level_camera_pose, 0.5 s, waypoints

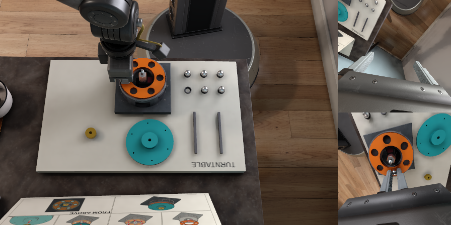R -76 719 376, 0 100 0, 3 0 -100, 14. L 381 461 305, 0 100 0, 92 0 38, 110. Camera 1564, 3 93 37, 100 -3 0
R481680344500600500503500400014 L595615326500600500592500538110

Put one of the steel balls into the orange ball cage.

R481679344500600500503500400024
